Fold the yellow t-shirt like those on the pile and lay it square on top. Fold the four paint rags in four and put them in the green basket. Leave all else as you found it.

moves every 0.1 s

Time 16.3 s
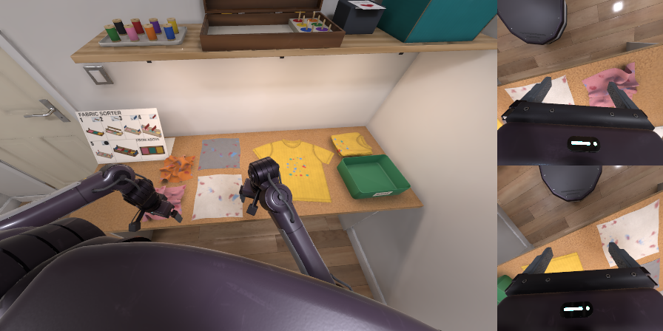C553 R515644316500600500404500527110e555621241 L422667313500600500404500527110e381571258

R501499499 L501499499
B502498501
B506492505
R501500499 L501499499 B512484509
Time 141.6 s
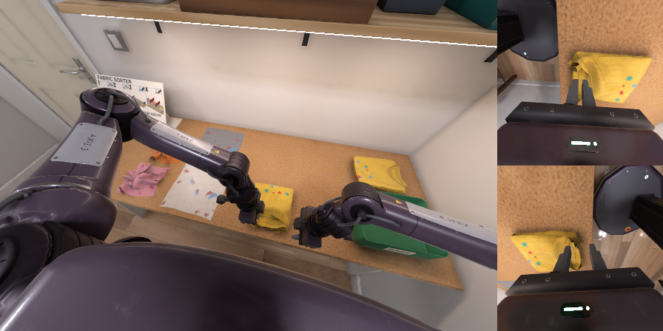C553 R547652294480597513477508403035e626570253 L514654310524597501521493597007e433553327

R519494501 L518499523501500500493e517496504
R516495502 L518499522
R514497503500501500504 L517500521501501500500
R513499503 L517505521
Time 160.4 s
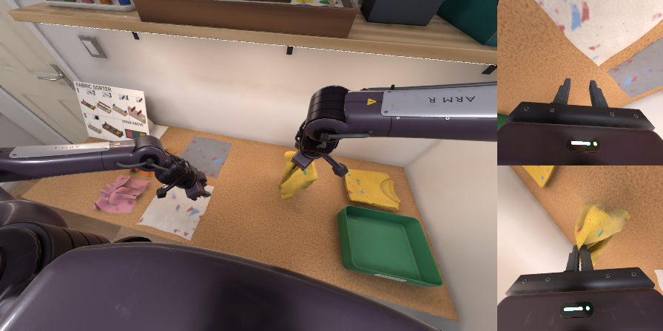C553 R557610343523588543431545443003e600518281 L464645332523595520457491590036e385549289

R528494507505511496500e497491498
R528495506505511496500e499497499
R528496505504510496500
R530497504503510495500
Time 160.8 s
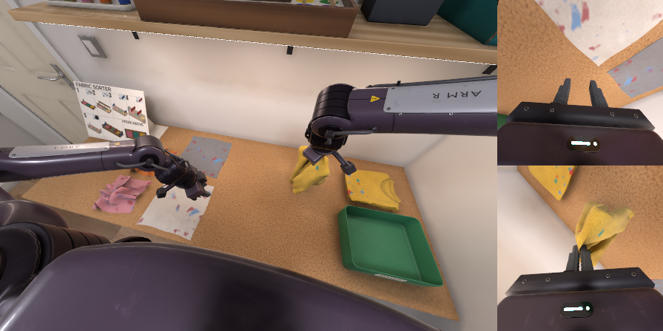C553 R569608347535583543426553458003e600516280 L464645332523595520457491590036e385549289

R530498504502510495500e494495502
R532498503502510494500e490490502
R533497503502510494500e493495502
R535497503502510494500e498501502
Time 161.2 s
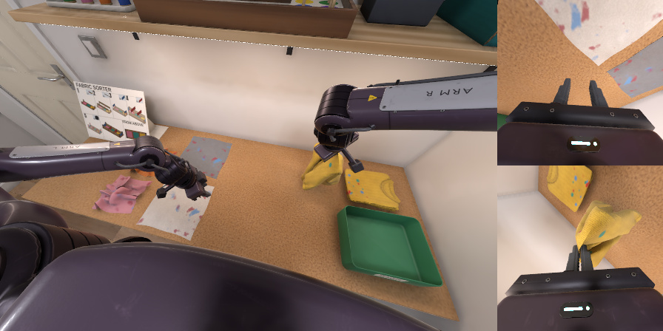C553 R583607349548578539426560471003e597514281 L464646332523595521457491590036e385549289

R536498502501510495500e500504502
R537498502501510495500e501505502
R537498502502510494500e500506503
R537498500502510494500e499506504
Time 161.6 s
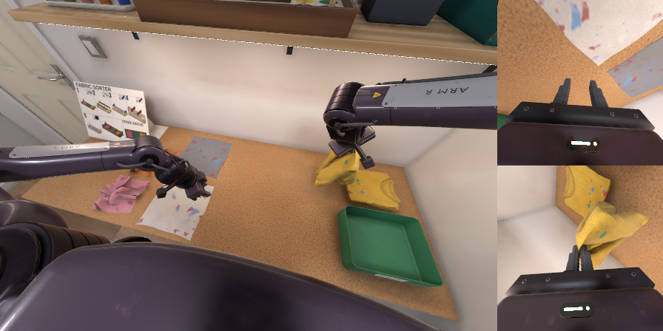C553 R599606350560573532427567483003e598515281 L464645332523595521457491590036e385549289

R536498500502510494500e499506504
R535498499502511494500e499508505
R534498497501511495500e498507505
R533499496501510495500
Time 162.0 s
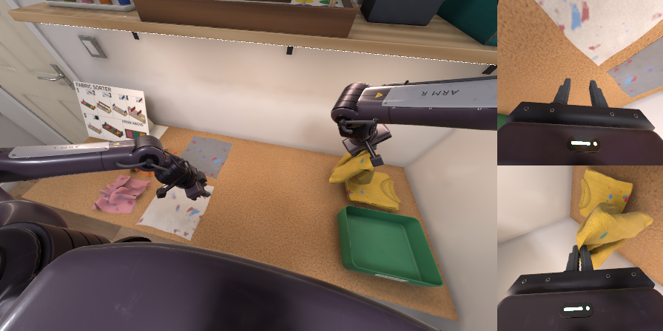C553 R615606350570568523431573496003e598518282 L464645331523595521457491590036e385549289

R532499495502509494500
R529499494502507496500
R528499493501505498500
R527499493500504498500
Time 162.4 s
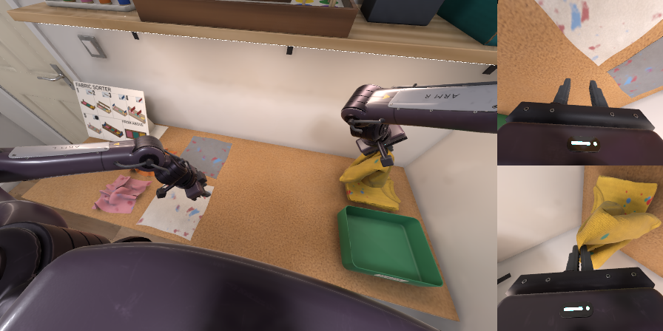C553 R628606348576563516436577505003e600520282 L464645331523595521457491590036e385549289

R527500493500503499500
R526500493500502499500
R525499493500502499500
R525499493500502499500
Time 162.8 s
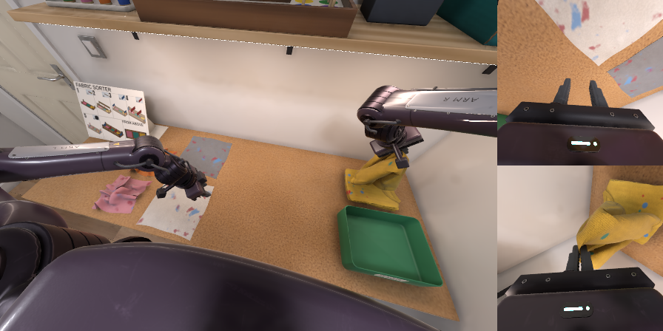C553 R639606345578562512437578506003e604521279 L464645331523595521457491590036e385549289

R525499493501503500500
R524499493501503500500
R523499493500502499500
R522500493500502499500e508507496
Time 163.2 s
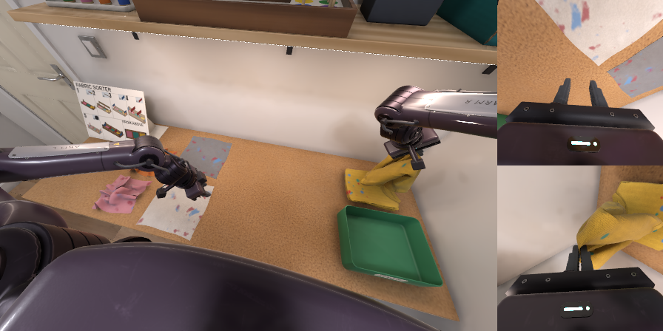C553 R650606343578561510438578509003e608522276 L464645331523595521457491590036e385549289

R521500493500503499500e510512496
R518500494
R515500495500502499500e505508498
R513499495e506509498
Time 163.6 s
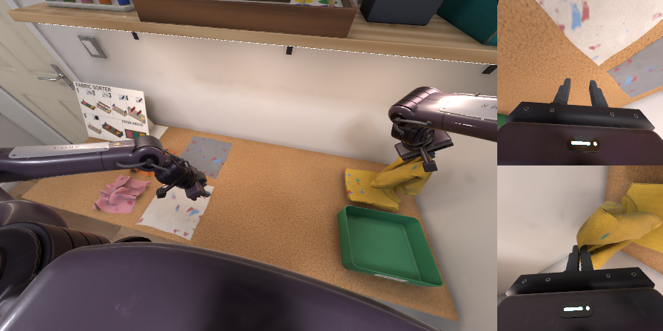C553 R658606341579561507439579511003e612526274 L464645331523595521457491590036e385549289

R510499496e506508497
R509499497501501500500
R506500497
R504499497500501499500
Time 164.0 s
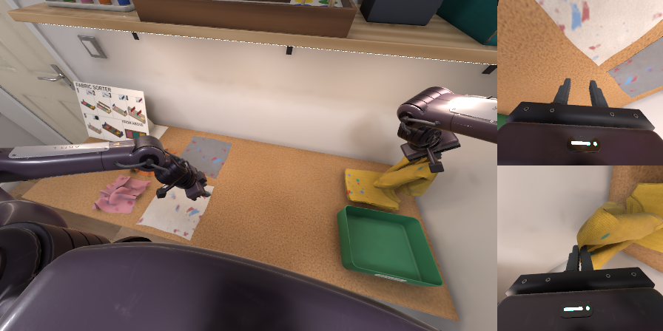C553 R662607340579561506439578512003e615528272 L464645331523595521457491590036e385549289

R502499498
hold
R500499499
hold
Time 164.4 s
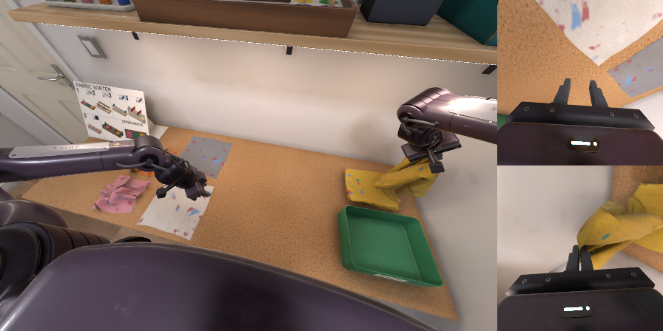C553 R663607340580560505440579512003e615528272 L464645331523595521457491590036e385549289

hold
hold
hold
R499498498
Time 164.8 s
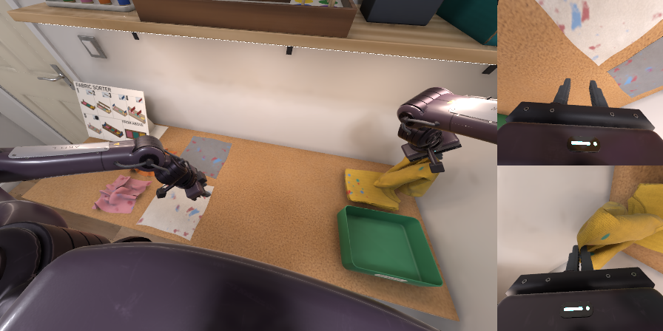C553 R663607340580560505440579512003e615528272 L464645331523595521457491590036e385549289

hold
hold
hold
hold
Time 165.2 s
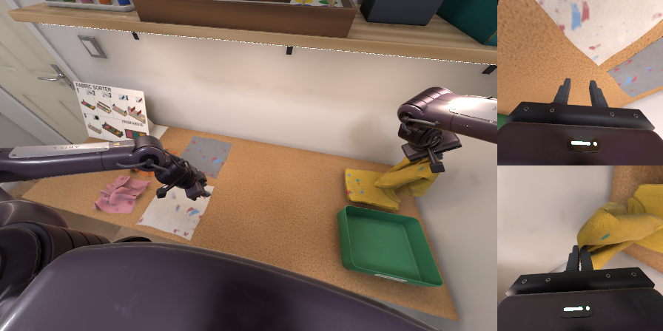C553 R663606340580560505440579512003e615528272 L464645331523595521457491590036e385549289

hold
hold
hold
hold
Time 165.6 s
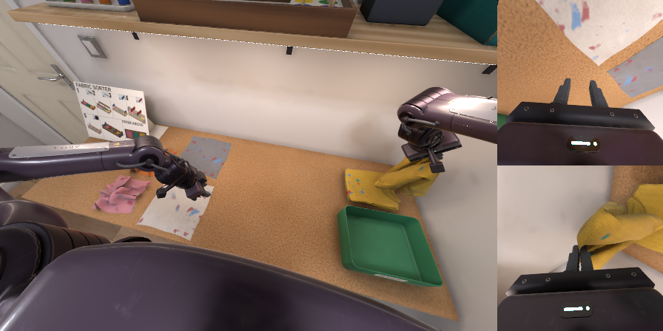C553 R663606340580560505440579512003e615528272 L464645331523595521457491590036e385549289

hold
R499499499
R497500499 L499499499
R495500499 L498499499
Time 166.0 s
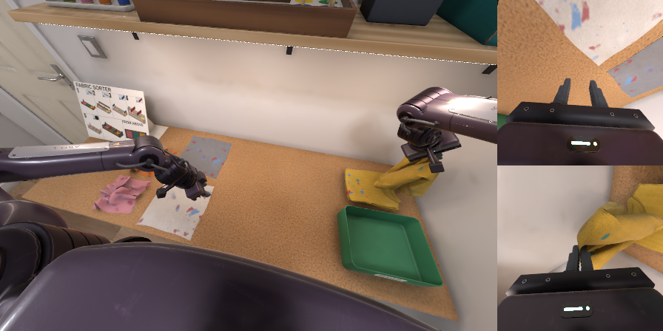C553 R662607340580560505440579512003e614528272 L464645331523595521457491590036e385549289

R492499500 L497499499
R489499500 L495500498
R487499500 L494500498
R485499500 L493499498
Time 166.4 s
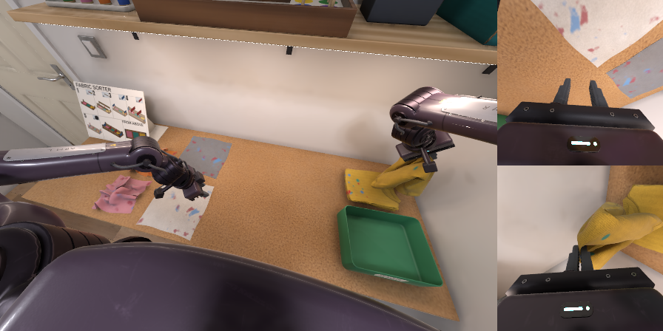C553 R658607340580560505440579512003e613528274 L462645331523595521457491590036e384549287

R482500501 L493499499
R479500501500501500500 L492499499
R476500502e487500512 L490500498
R474500502e483495513 L489500498
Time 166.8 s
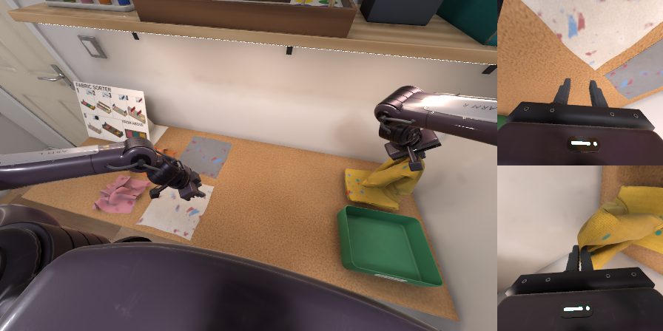C553 R649607341580560505440579512003e610528277 L458645331523595521457491590036e382550283

R472500502e478492515 L489499498
R472500501500501500500e476492516 L489499498
R472501501e475493515 L489499498
R472501502e474494515 L489500498
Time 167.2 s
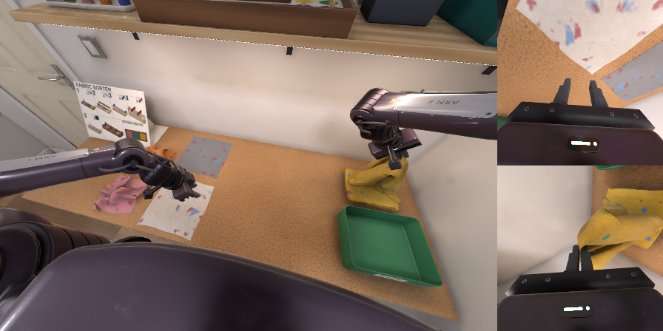C553 R637608343580560504440579512003e601524283 L454645331523595521457491590036e380550277

R471501502e473495514 L489499498
R470501502501501500500e473497513 L489499498
R470502502501501501500e474498512 L489499498
R470501502500501502500e475498510 L489499498
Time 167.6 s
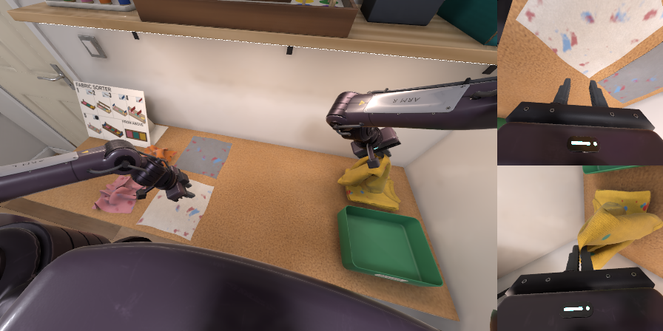C553 R623608345580560504440579514003e589521289 L449645331523595521457491590036e379551272

R470501502500501503500e477499509 L489499498
R469502502501501503500e478500508 L488499498
R468502503501501503500e477501507 L488499497
R468502503501501503500e476502507 L488500497
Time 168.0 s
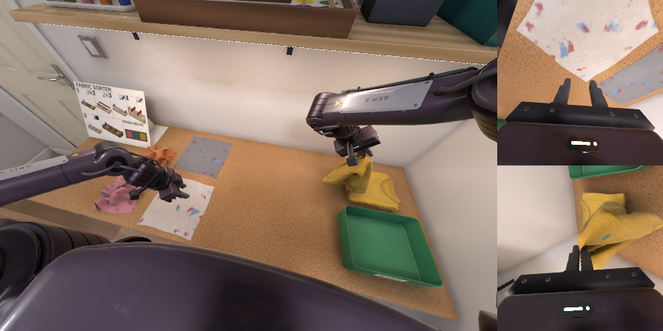C553 R609609346577564503436576515003e580520292 L443645330523595520457491590036e378551266

R467502502501501503500e476501506 L488499498
R467502502501501503500e477502505 L488499499
R468503501501501503500e477503505 L489499498
R469503500501501503500e478503504 L490499498
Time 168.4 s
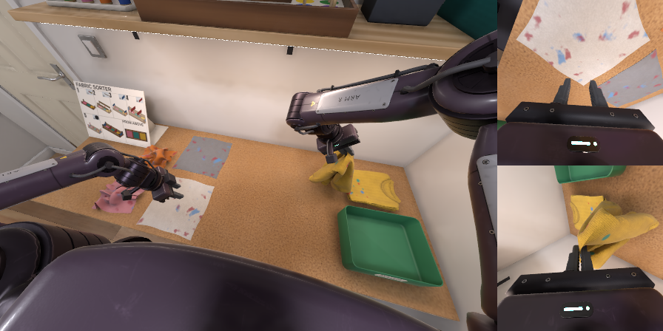C553 R594611348574567503433573517003e570520294 L438645330523595521457491590036e378551262

R469503499501501504500e480503503 L490499498
R469503497501501505500e486501501 L489499498
R469502494502501507500 L489499498
R470502490502500508500 L489499497
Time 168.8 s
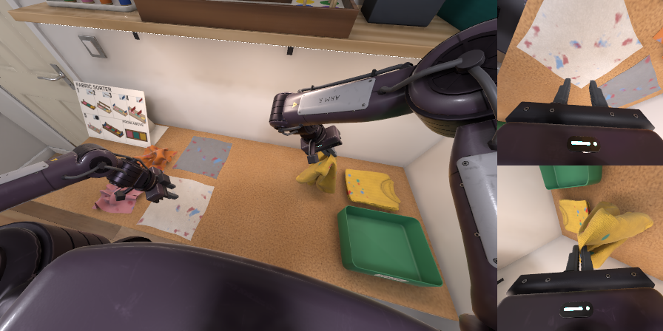C553 R580612347569572504428567519003e565520294 L433646330523595521457491590036e377552258

R470503487502500508500e495493497 L489499497
R469503485502501508500e491489495 L489499498
R468503485502501508500e494493497 L489499498
R469503486502501508500e500496498 L491499499
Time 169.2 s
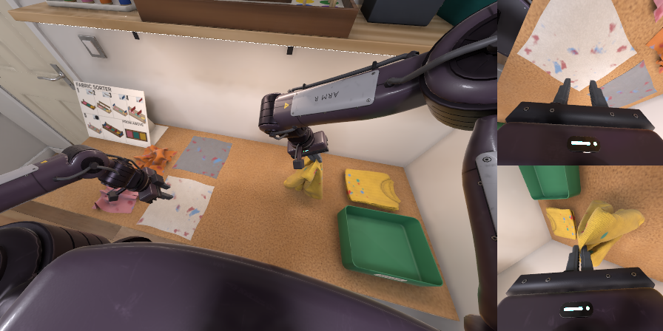C553 R566614342560580506421558521003e563515292 L428645329523595521457491590036e377552254

R470503487502501508500 L493499499
R471503491502500508500 L496499498
R472503494502500508500 L497499498
R472503497503500509500e507511505
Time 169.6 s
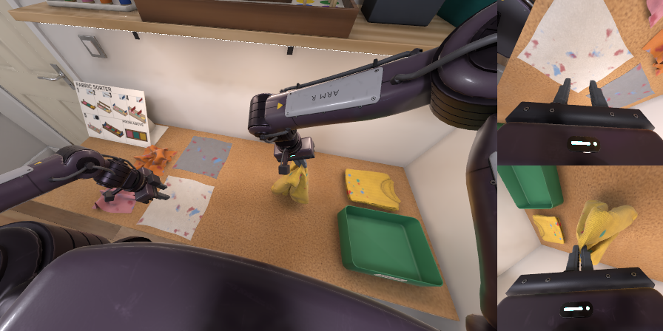C553 R554615339552585508416549523003e564515292 L425645329523595521457491590036e377552253

R471503500503500510500e514519508
R472502502502500510500e513522508
R473501504502500510500e508519506
R473501504503500510500e505516505
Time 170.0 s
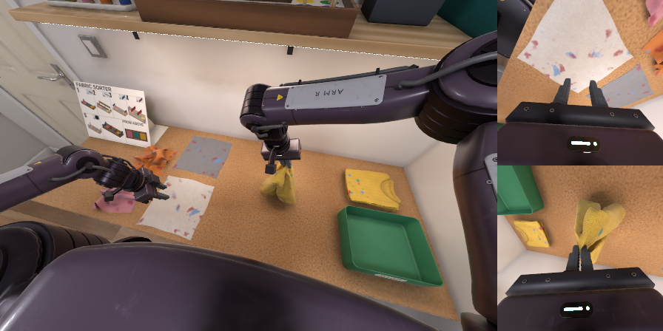C553 R539616340537592511409533525003e569523295 L425645329523595521457491590036e377552253

R473501504503500510500e504516505
R474502504502499510500e505516504
R476501504502499510500e504516504
R478500504503500508500e500515504
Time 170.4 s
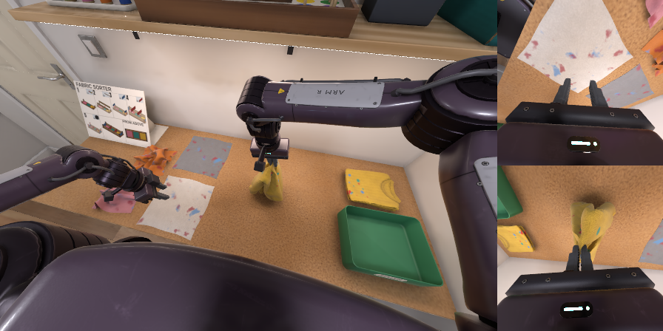C553 R529617342525596514405521525003e572529297 L425645329523595521457491590036e377552253

R479501504502501506500e493513504
R479501503502500505500e492510503
R479500503502500505500e492510503
R482500503502500505500e493511503
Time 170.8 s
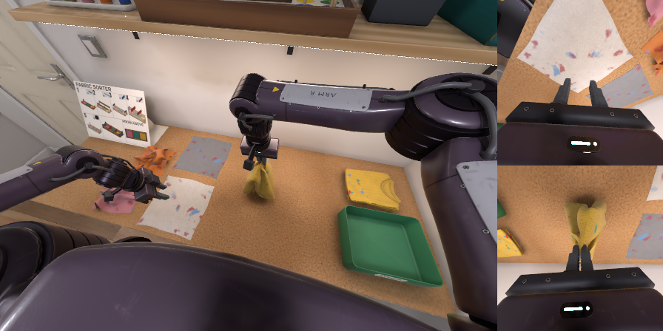C553 R518618345515597517404510526003e569534298 L425645329523595521457491590036e377552253

R484500503502500505500
R487500502501500505500
R489499502501500504500 L501499499
R490499501501500503500
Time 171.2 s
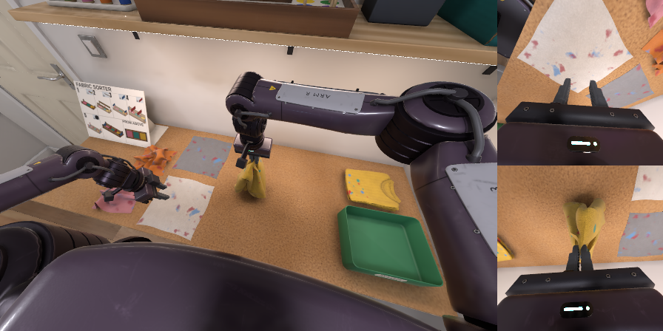C553 R511618347509598519404504526003e568537299 L425645329523595521457491590036e377552253

R492500501501500503500
R495500501
R497499501501500502500
R498499500
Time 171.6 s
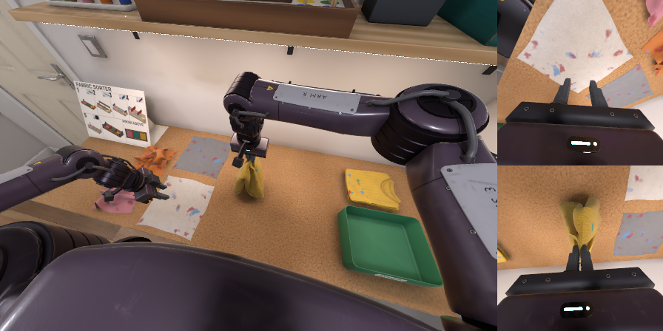C553 R508618348506598520404501526003e567537299 L425645329523595521457491590036e378552253

R499499499
hold
hold
hold
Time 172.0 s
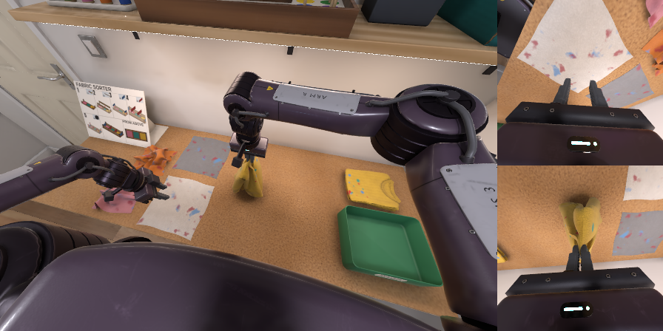C553 R508618348506598520404500526003e567537299 L425645329523595521457491590036e377552253

hold
hold
hold
hold
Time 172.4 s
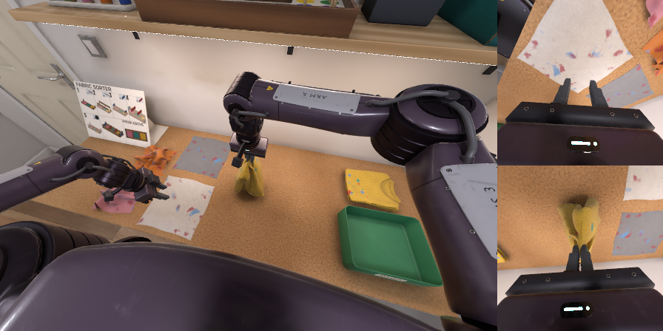C553 R508618348506598520404500526003e567537299 L425645329523595521457491590036e377552253

hold
hold
hold
hold
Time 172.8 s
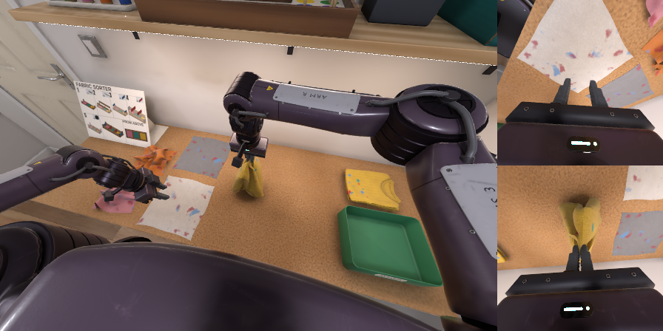C553 R508618348506598520404500526003e567537299 L425645329523595521457491590036e377552253

hold
hold
hold
hold
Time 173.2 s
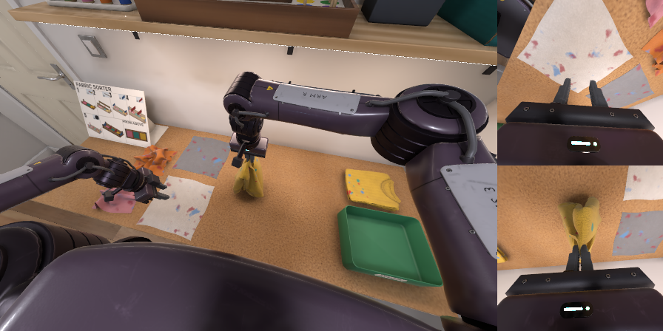C553 R508618348506598520404500526003e567537299 L425645329523595521457491590036e377552253

hold
hold
hold
hold
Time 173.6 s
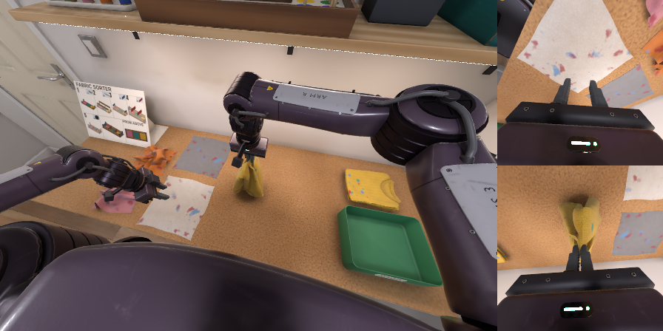C553 R508618348506598520404500526003e567537299 L425645329523595521457491590036e377552253

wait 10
R503500498
R504502498
R506505498
R508507497
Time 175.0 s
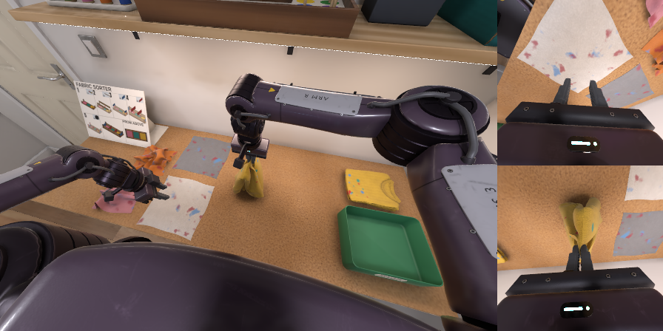C553 R509620348506598520404500526003e569538299 L425645329523595521457491590036e377552253

R511509496
R513512496
R516514496
R517514495
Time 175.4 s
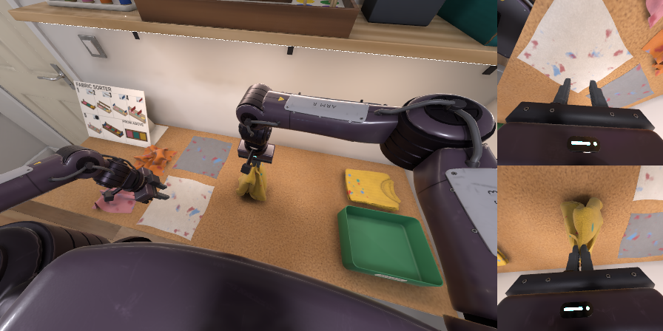C553 R514625346506598520404500526003e574541298 L425645329523595521457491590036e377552253

R518514495
R519515494
R519514495
R519513495e513505497
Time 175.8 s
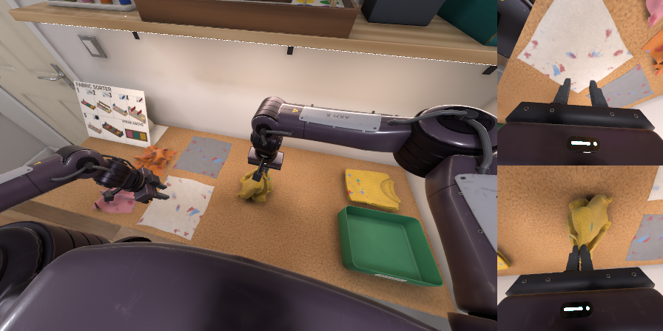C553 R522632345506598520404500526003e581544297 L425645329523595521457491590036e377552253

R519513494e514503496
R520513494
R520512494
R520511494
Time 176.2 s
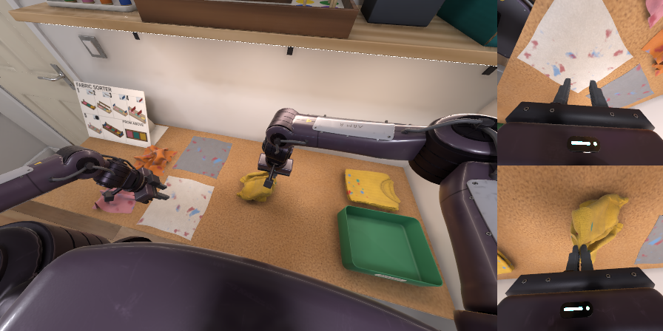C553 R531638343506598520404500526003e588547295 L425646329523595521457491590036e377552253

R520511495
R520511495
R521510494
R521510494
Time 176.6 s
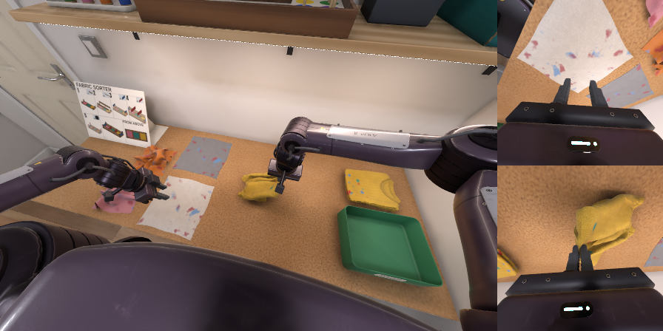C553 R540643341506598520404500526003e595549291 L425646329523595521457491590036e377552253

R521510494e514500493
R522509494e513501492
R522508495e514504491
R522509494e514503491
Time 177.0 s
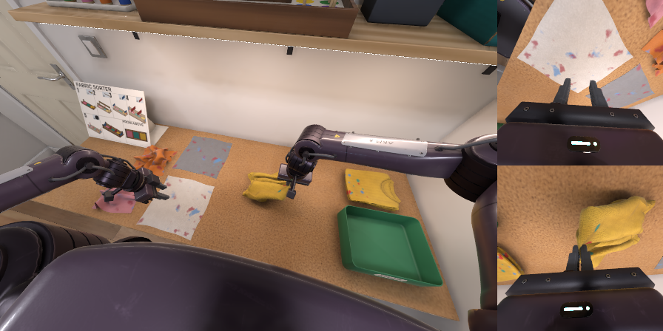C553 R549648339506598520404500526003e602550287 L425646329523595521457491590036e377552253

R522508494
R522507495
R522508495500500501500
R522508494
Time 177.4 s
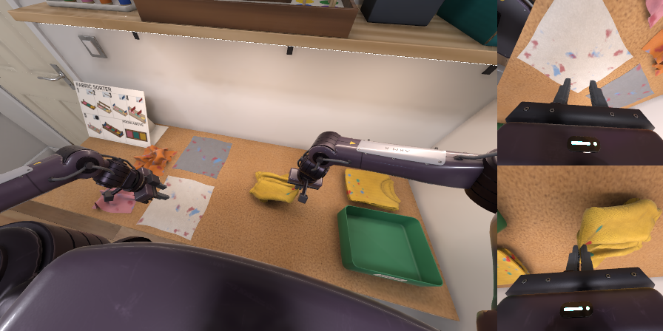C553 R558651337505598520404500526003e609551283 L425645329523595521457491590036e377552253

R522507494501500502500
R522507494501500503500
R523508494
R523507494501500502500e513500486
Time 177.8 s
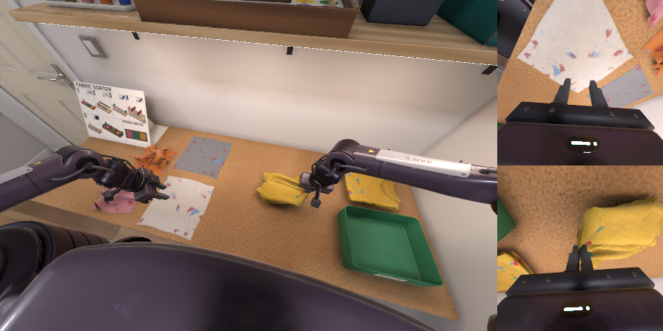C553 R568655334502598521404497526003e616552276 L425645329523595521457491590036e377552253

R522506495501500503500e512499486
R522506495
R521506494501500502500
R518505495501500502500
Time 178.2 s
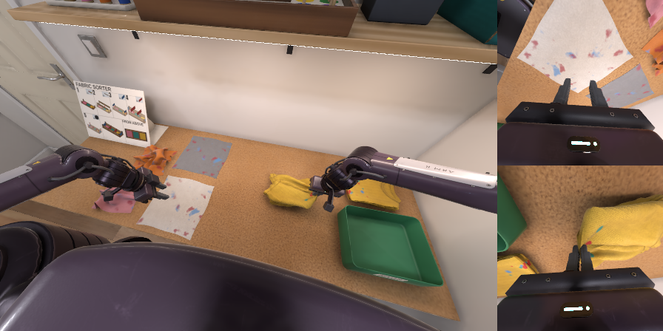C553 R578658332499598522404493526003e621552269 L425645329523595521457491590036e377552253

R515504496500500502500
R512503496
R508502497
R505500498501500501500
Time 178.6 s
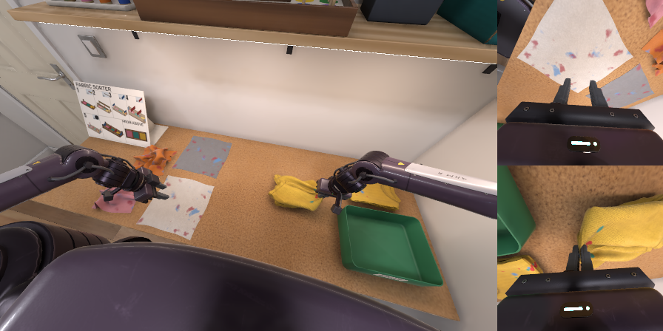C553 R583659331498598522404492526003e624553265 L424645329523595521457491590036e377552253

hold
hold
R501500499
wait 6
R500500499
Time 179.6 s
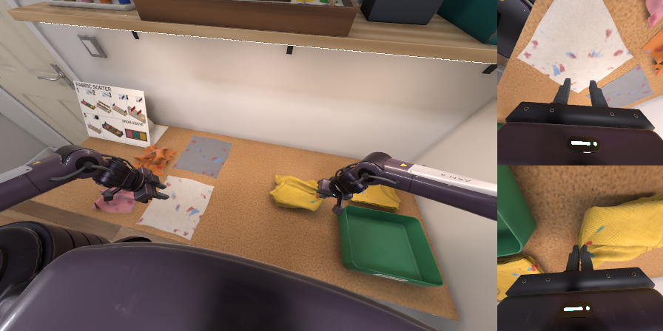C553 R583659331497597523404491526003e624553264 L424645329523595521457491590036e377552253

R501501499
R502503499500500502500
R502505498501500503500
R502508498501500503500
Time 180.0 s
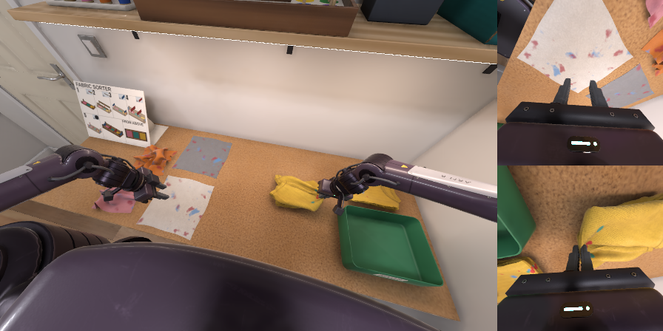C553 R584661331495597523404489526003e625553263 L424645329523595521457491590036e377552253

R502510498501500503500
R503511499502500505500e501504497
R503512498502500505500
R503511498501500505500
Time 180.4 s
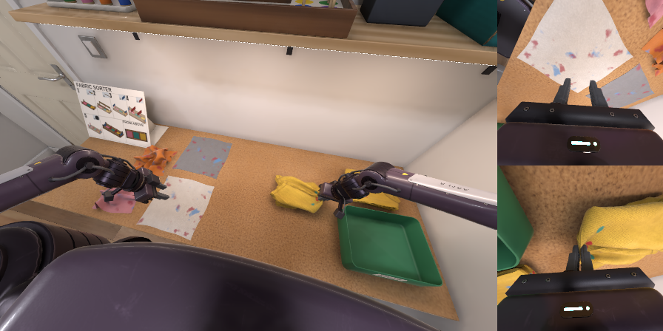C553 R585666331490596525405484526003e625556262 L424645329523595521457491590036e377552253

R503510498501500505500
R502508499502500504500
R501506499501500503500
R501503499
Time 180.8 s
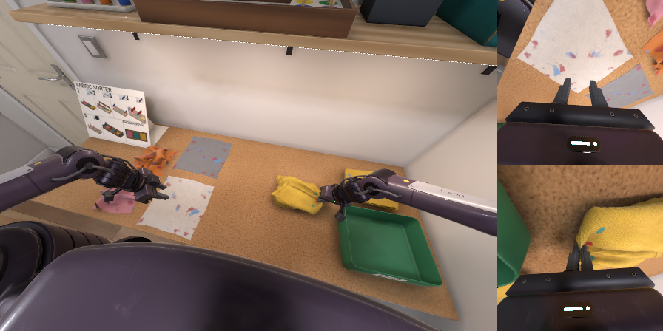C553 R585671331484595526406477526003e626559260 L424646329523595521457491590036e377552253

R500502499500500501500
hold
hold
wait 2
R501499499501500501510
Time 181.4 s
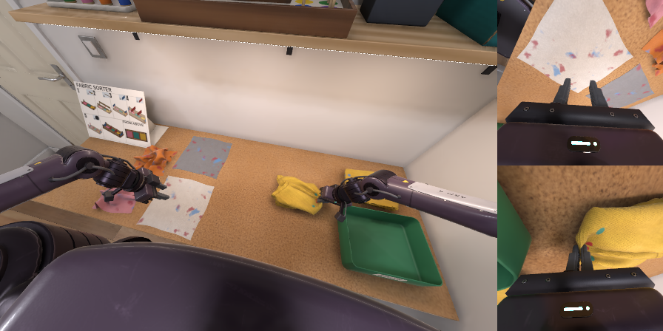C553 R585671331483595526406476526003e626559260 L424646329523595521457491590036e377552253

R501499499501500501503
R500499498500500500512
hold
hold
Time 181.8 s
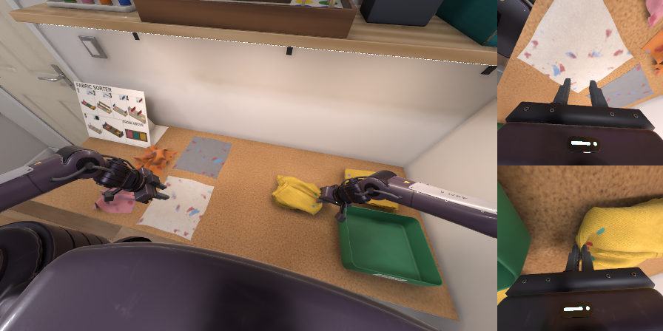C553 R585671331483595526406476525011e626559260 L424646329523595521457491590036e377552253

R501499500
hold
hold
R500499499500500500520
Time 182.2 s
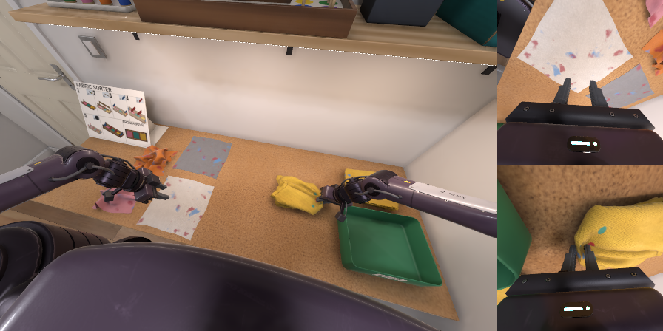C553 R585671331483595526406476525015e626559260 L424646329523595521457491590036e377552253

R500498499
R501497499500500500508
R502494498
R503490497500500499500
